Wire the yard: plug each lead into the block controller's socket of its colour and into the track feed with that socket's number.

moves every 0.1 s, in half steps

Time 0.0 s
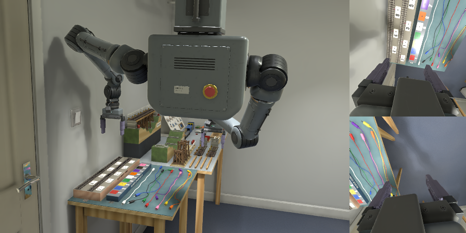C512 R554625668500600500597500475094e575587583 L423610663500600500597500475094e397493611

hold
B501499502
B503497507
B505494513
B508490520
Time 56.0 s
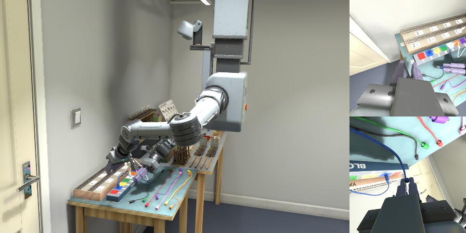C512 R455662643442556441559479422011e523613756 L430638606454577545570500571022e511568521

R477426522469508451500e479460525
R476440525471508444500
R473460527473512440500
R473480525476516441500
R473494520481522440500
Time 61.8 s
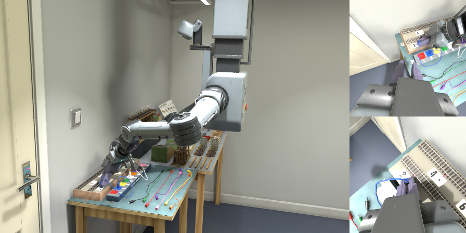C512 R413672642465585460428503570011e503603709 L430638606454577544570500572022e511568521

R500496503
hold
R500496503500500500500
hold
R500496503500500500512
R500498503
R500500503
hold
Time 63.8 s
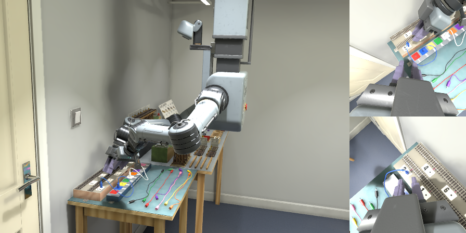C512 R418655648464584460430503571023e506608719 L438638620450574545583526549022e510577523

R527420557495520506500 L548498582470544537500
R534436580491534512500e551546562 L550500582467546536500
R539454600487544517500e576560576 L549500583467546536500
R545474616487548519500 L551500586468546538500
R548486623490550520500 L552498584467550539500
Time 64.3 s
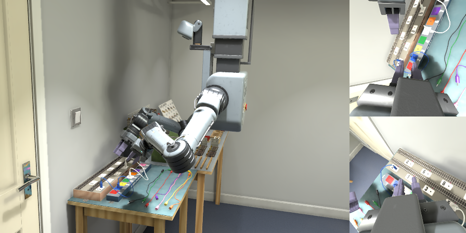C512 R428639672441575469456503590023e522621737 L451638643444569546578563499022e506598534

R552494625494546519500 L552498584467556539500
R551496624496540518500 L550498585467562539500
R554500624497530512500 L551498586466566542500
R556500623499522508500e595480592 L552498588469570545500
R556500623502518506500e590470585 L552500588473574547500
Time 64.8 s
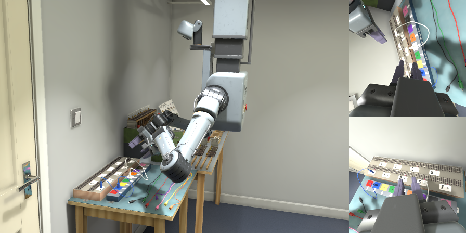C512 R442638707425565489488503599023e551624764 L465637667449564557530575442022e503611548

R554500621502514503500e588462576 L554502587474578549500
R555502619502504499500e582452571 L556514586476584552500
R556502617502496493500e576436573 L557528587480590554500
R558502616502490489500e567418575 L560548588485592553500
R559504613502484486500 L560566585489592555500
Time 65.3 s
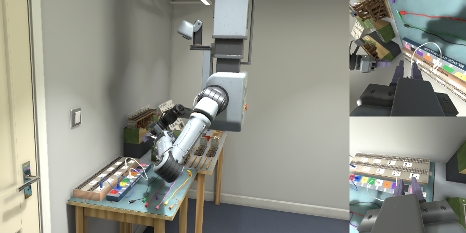C512 R457638740426567492490501599023e573608785 L480644691473559576443554438022e496616560

R557504612503480483500 L560580585495592558500
R553502603504480485500 L560584582501590559500
R542502581503484488500 L554578574505582554500
R530502557503488490500 L548570562509570546500
R515502531 L534556542506550532500
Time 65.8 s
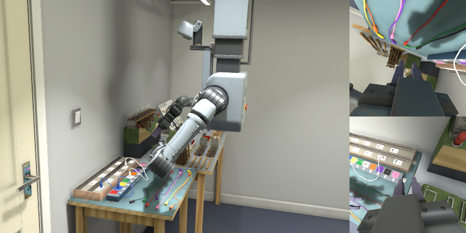C512 R470639765437576483474500596023e585585797 L496664713509553584401509505022e488619579

R507502512 L521540525504532519500
L510528510502516509500
L501518502
L500512500500500500500
L499508498
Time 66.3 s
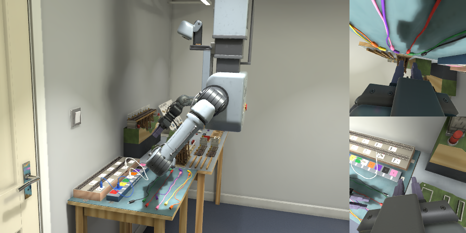C512 R471639766438576483473500596023e586583797 L498672717517553583402500520022e487620585

hold
hold
L500500500
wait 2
L501500504
L504502512
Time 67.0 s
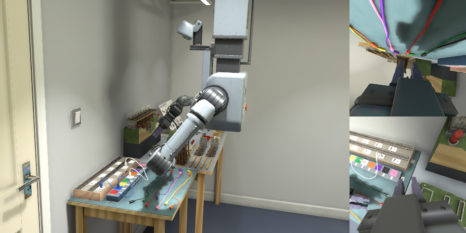C512 R471639766438576483473500596023e586583797 L499672717517553583402500520022e487620585

L509508528500502500500
L512516543
L511526549500502500500
L512534546500502500500
L508536531500502500500
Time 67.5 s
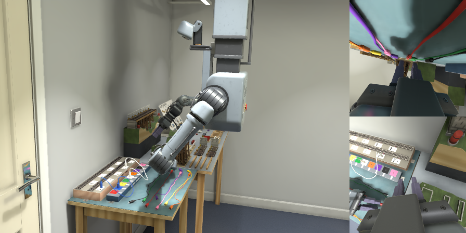C512 R471639766438576483473500596023e586583797 L501679729518553583402500522022e489623597

L505532516
L499522506
L500510503
hold
L500502500500500500478
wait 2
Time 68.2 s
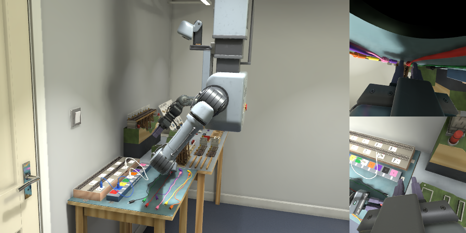C512 R471639766438576483473500596023e586583797 L502682730519552583402500522022e490624600

hold
hold
hold
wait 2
L499498498
L499492498
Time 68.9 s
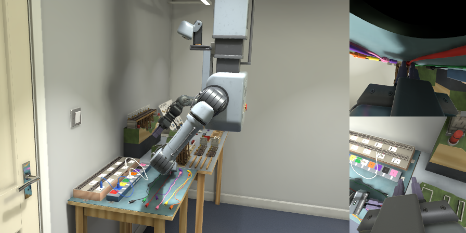C512 R471639766438576483473500596023e586583797 L502682730519553583402500522010e490624600

L500474500
L499454498499500498500
L489434488494498492500
L479420478490494483500
L463416460484488472500
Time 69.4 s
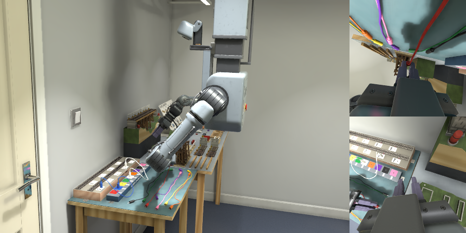C512 R471639766438576483473500596023e586583797 L499668728520555581402507519010e485619596

L451418447477484462500
L441426437471480457500
L437438432468476456500
L435460429466474458500
L435480429465474459500
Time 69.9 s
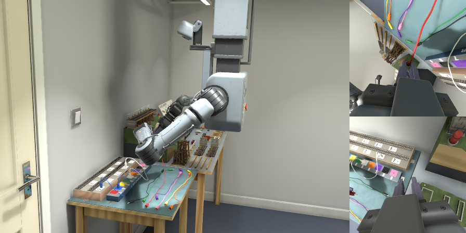C512 R471639766438576483473500596023e586583797 L484650710527565571411545492010e475608587

L433494430465470459500
L435502431464466462500
L434504434464460464500
L435502441464454467500
L437504447465446469500
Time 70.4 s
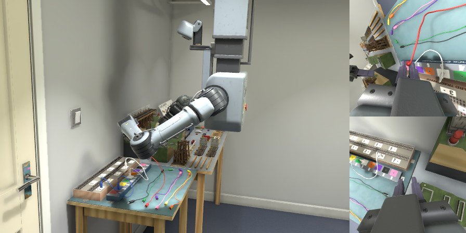C512 R471639766438576483473500596023e586583797 L466650691530576558443563447010e470600583

L436504450466440470500e485468483
L437504455467436469500e483462483
L435502459469430471500e484462485
L438502463471422471500e490476490
L439502468473416473500e492476489
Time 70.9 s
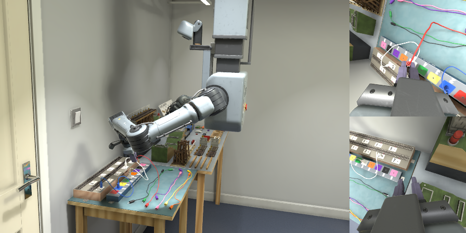C512 R471639766438576483473500596023e586583797 L448650679519585550508549413010e467592578

L441504471474410472500e491478494
L439502475477404472500e492486503
L441502477480402473500e491482504
L443502477481402474500e485472511
L442508475483400473500e486476515
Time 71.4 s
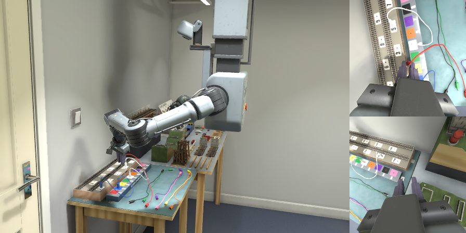C512 R471639766438576483473500596023e586583797 L432651671501592540585520451010e464586579

L443516477484400475500e487476519
L452528478487412479500e491488522
L460536482491428484500e498506524
L476546488495450489500e503518520
L488544494498472494500
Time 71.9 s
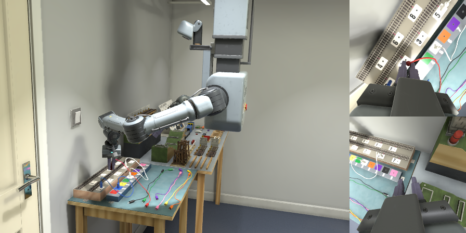C512 R471639766438576483473500596023e586583797 L420660666493596528598501522010e462585585

L493536498499488498500
L497526500
L500518500
L500510500
L500506500
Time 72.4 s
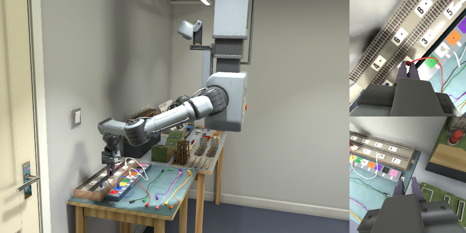C512 R471639766438576483473500596023e586583797 L419666666492596527596500527010e463588586

hold
L500502500
hold
hold
hold
L500504500500498500500
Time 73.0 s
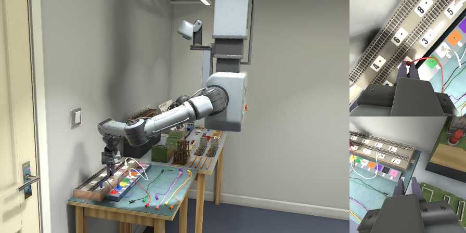C512 R471639766438576483473500596023e586583797 L419667666492596527596500527010e463588586

L500506500
L500508500500498500500
L498508501
L500508500
L500508500
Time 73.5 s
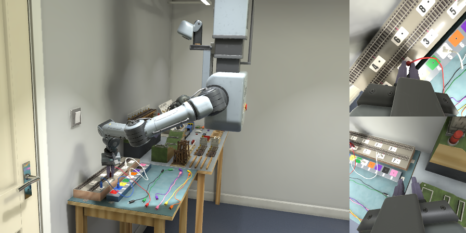C512 R471639766438576483473500596023e586583797 L419668666492596527596500528010e464589587

L502512499
L503514498
L503514498
L505514496
hold
hold
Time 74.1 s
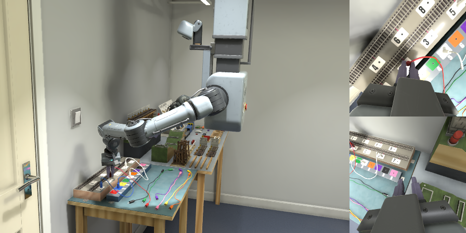C512 R471639766438576483473500596023e586583797 L419669666491596527596501528010e464589586

L505512496
L505508496
L504502495
L504494495500500500500
L503490498510498503500
L500492500521498505500
L499496498529498506500
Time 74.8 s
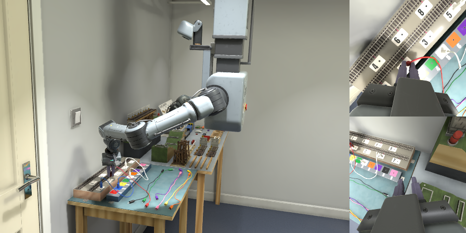C512 R471639766438576483473500596023e586583797 L420667666489593534596500529010e466590580

L500498497532496509500
L500496497525498507500
L499498498515500504500
hold
R500500500 L500500500
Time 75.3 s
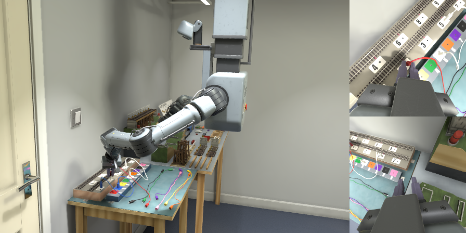C512 R471639766438576483473500596023e586583797 L419667665484585550595500530010e471594570

hold
hold
L500504500500500503500
L502508499498500504500
L503510500
L501508502
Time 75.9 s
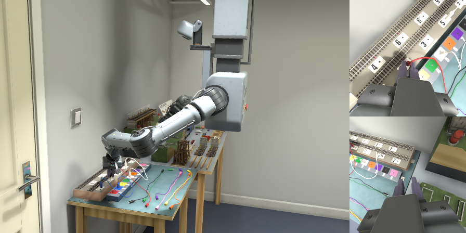C512 R471639766438576483473500596023e586583797 L420668665483585549595502530010e472595569

L500508500
L502508499
L502510499
L503514498
L503514498497500500500
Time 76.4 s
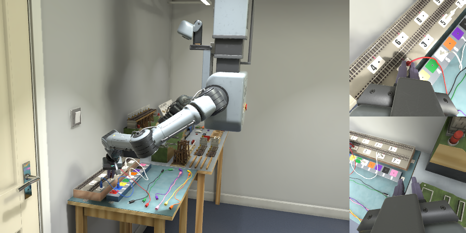C512 R471639766438576483473500596023e586583797 L420669665483585550595502530010e472595569

hold
hold
L502508499
L500502500
L501500502
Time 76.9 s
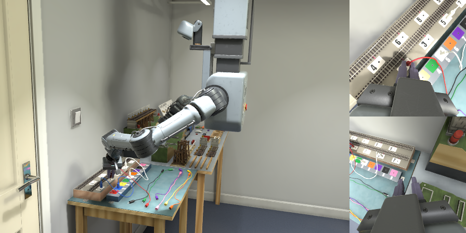C512 R471639766438576483473500596023e586583797 L420669665483585549595502530010e472595570

L503500500500500500500
hold
L500502500
L500504500
L500506500
L502510499
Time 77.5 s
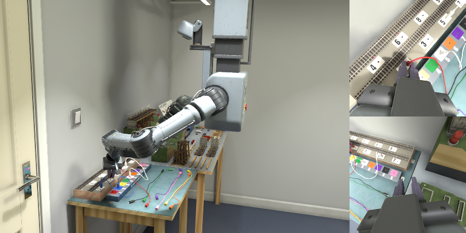C512 R471639766438576483473500596023e586583797 L420669665483585550595502530010e472595569

L502514499
L503514498497500500500
hold
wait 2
L502508499
L500502500
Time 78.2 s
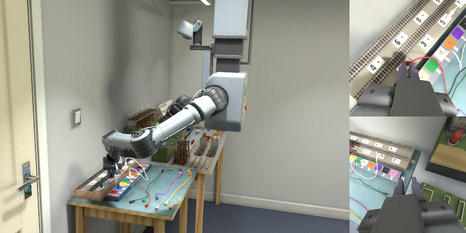C512 R471639766438576483473500596023e586583797 L420669665483585550595502530010e472595569

L498500501
L498500501500500500500
hold
hold
L500504500
L500506500
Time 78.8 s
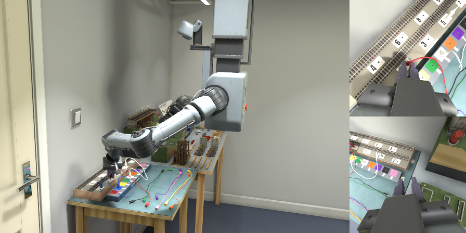C512 R471639766438576483473500596023e586583797 L420669665483585549595502530010e472595570

L502510499
L503512498
hold
hold
hold
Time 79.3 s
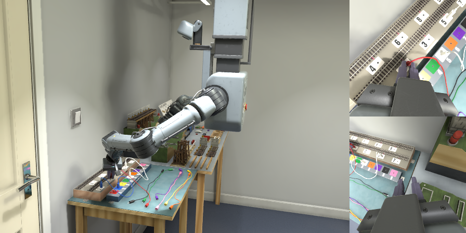C512 R471639766438576483473500596023e586583797 L420670666482585550595502530010e472596570

L506516495496500498500
L508526494
L510530493495500496500
L511536492e498502507
L512532493
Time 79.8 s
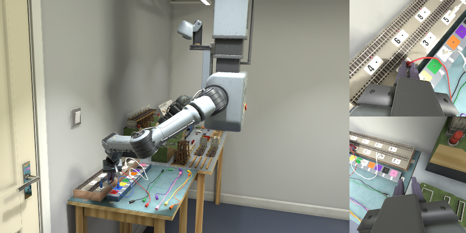C512 R470639766438576483473500596023e586583797 L420672665482585550595502530011e472596570

L514530492
L514532492
L514532492492502496500
hold
hold
L509522496493500498500
